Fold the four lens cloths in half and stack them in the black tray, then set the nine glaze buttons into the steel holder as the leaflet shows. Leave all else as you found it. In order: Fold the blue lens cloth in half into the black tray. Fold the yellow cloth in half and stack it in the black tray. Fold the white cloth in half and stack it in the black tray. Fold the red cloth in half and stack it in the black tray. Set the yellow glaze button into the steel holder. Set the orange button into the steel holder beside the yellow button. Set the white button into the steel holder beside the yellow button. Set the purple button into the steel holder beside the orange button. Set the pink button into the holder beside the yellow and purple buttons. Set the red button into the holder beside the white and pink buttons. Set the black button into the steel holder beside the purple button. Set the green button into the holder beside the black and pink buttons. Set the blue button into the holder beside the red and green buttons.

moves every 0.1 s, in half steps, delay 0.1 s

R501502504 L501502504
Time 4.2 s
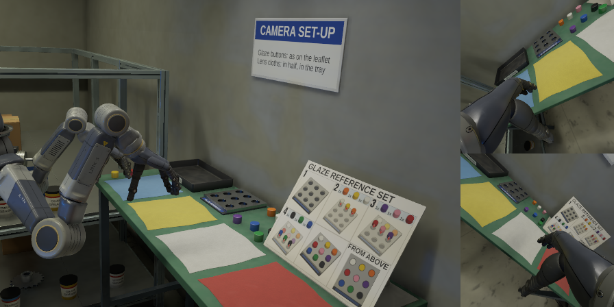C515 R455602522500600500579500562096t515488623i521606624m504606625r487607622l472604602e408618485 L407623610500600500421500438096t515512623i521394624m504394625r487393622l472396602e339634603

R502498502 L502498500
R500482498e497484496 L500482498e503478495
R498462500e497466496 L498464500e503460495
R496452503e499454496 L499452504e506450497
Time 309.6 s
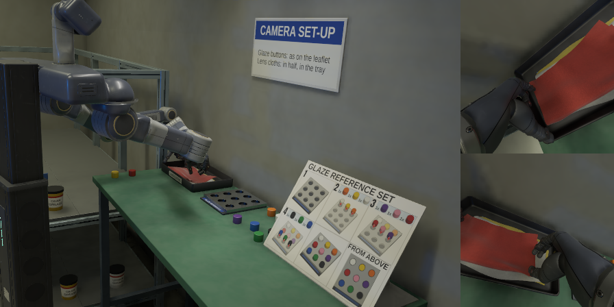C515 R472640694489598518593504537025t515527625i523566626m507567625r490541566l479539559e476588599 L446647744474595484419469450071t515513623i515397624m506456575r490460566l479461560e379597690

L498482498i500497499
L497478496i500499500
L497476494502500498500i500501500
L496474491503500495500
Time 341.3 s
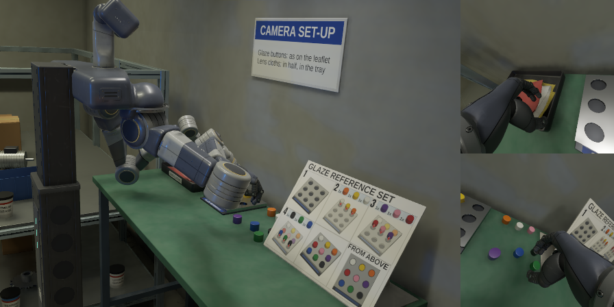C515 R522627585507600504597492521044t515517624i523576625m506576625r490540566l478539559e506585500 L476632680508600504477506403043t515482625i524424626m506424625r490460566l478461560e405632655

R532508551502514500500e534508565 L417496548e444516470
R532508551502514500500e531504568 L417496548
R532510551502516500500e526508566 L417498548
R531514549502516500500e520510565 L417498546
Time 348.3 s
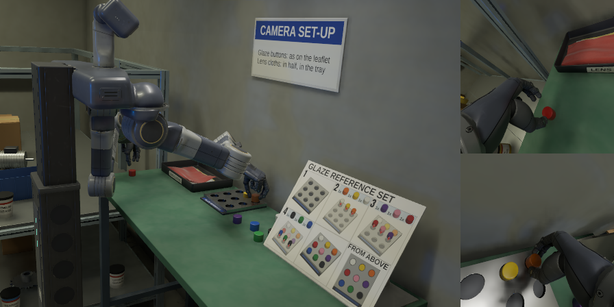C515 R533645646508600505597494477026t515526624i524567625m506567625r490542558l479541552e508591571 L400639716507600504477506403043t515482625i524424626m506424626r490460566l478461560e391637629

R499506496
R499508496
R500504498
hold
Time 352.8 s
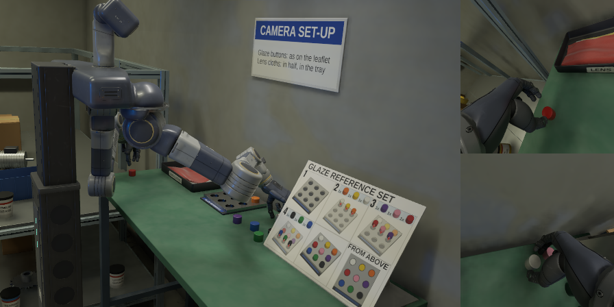C515 R555650610507600505597494477044t515518624i524576625m506576625r490540566l479539560e514595536 L400639716507600504477506403043t515482625i524424626m506424626r490460566l478461560e391637629

R496500501t500503500i500498500m500498500
R494500501t500507499i500496499m500496499r500500498l500501498
Rt500502500i500499500m500499500r500500501l500501500
R496498499t500499500i500499500m500499500r500500501
Rt500501500i500497500m500496500r500500501l500500501
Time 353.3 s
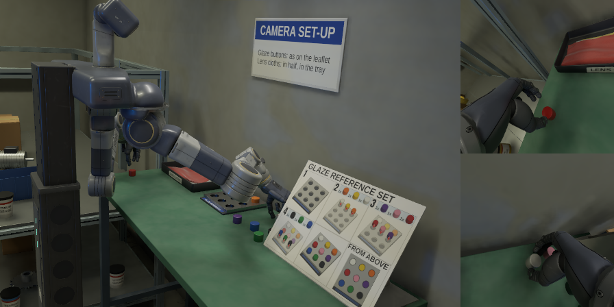C515 R554650610507600505597494477037t515522624i524574625m506574625r490540566l479540559e514595536 L400639716507600504477506403043t515482625i524424626m506424626r490460566l478461560e391637629

Rt500503500i500495500m500495500
Rm500495500
Rt500503500i500496500m500495500
Rt500503500i500496500
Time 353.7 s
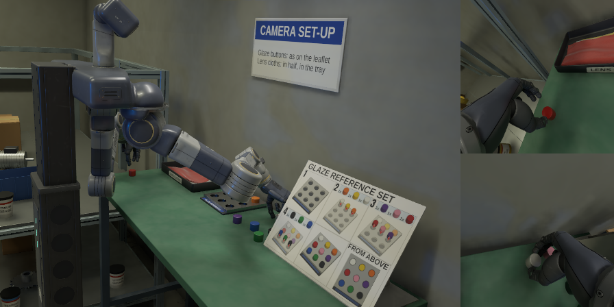C515 R554650610507600505597494477030t515524624i524569625m506569625r490540566l478539560e514595536 L400639716507600504477506403043t515482625i524424626m506424626r490460566l478461560e391637629

Rt500503500m500498500
Rt500499500i499500500
Rt500504499i500499499m500498499r500500499l501500499
Rt500506499i500497499m500497499r500500497l501500497
Rt500507499m500496499
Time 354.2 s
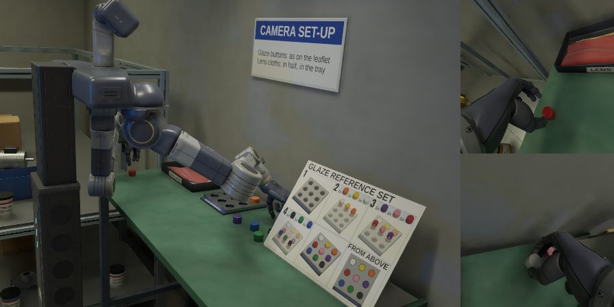C515 R554650610507600505597494477027t515525624i524567625m506566625r490540566l479539559e514595536 L400639716507600504477506403043t515482625i524424626m506424626r490460566l478461560e391637629

Rr500500497l500500497
Ri499497500r500500497l500500498
Rr500500497l500500498
R500498500r500500497l500501498
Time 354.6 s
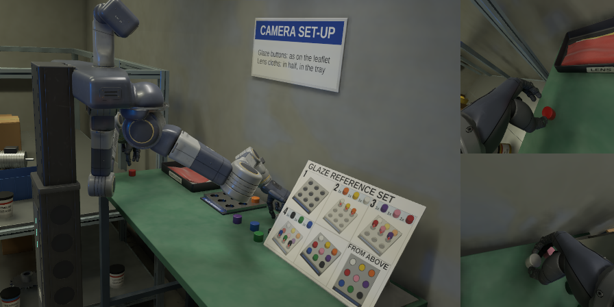C515 R554650610507600505597494477026t515525624i524567625m507566625r490540562l479540556e514595536 L400639716507600504477506403043t515482625i524424626m506424626r490460566l478461560e391637629

R498488500
R496474503r500501498l500501498
R490462514
R481456530500502498500e512478532
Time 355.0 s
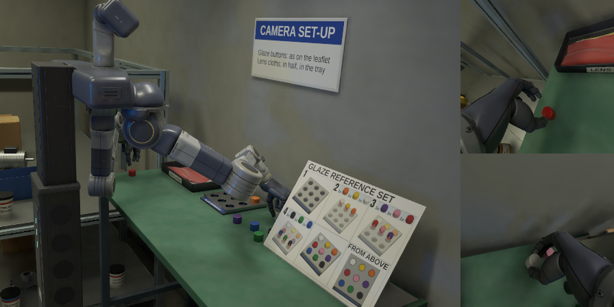C515 R553646611507600505597494477026t515525624i523567625m507566625r490540559l478541553e514594537 L400639716507600504477506403043t515482625i524424626m506424626r490460566l478461560e391637629

R472464546r500501499e509480549
R467472555e502486558
R464480561e497488564
R461486564e494490566
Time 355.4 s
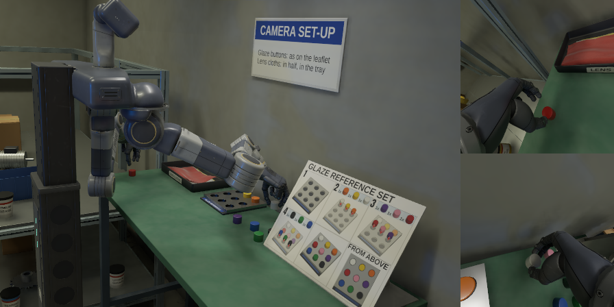C515 R548639622508600504597494476026t515525624i523567625m507566625r490541558l478541553e515590549 L400639716507600504477506403043t515482625i524424626m506424626r490460566l478461560e391637629

R459492564e490494567
R460496562e486494568
R463496564
R463496564
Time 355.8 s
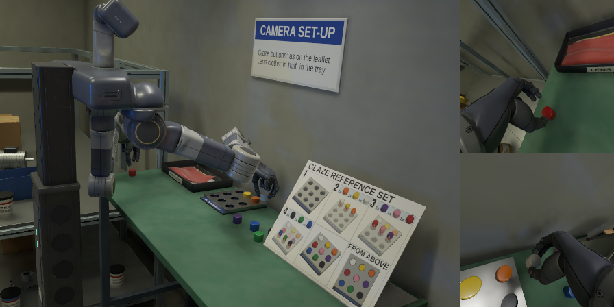C515 R539638636508600504597494476026t515525624i523567625m507566625r490541558l478541553e512589564 L400639716507600504477506403043t515482625i524424626m506424626r490460566l478461560e391637629

R460500562
R460500560
R460500560e467486567
R460498562
